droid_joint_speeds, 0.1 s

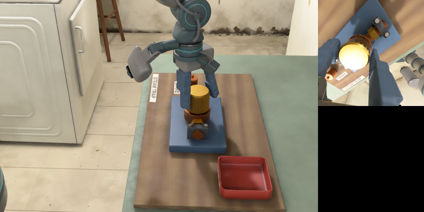R joints -22 46 87 0 46 -104, 607 234 99, 0 0 -100, -81 -59 0, 69. Torso joints 302. Base. Camera 643 -634 691, -10 82 -57, 99 11 -2

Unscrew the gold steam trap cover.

[-0.11, 0.04, -0.07, -0.01, 0.03, 2.34, 0.24, 0.000, 0.000, 0.000, 0.00]
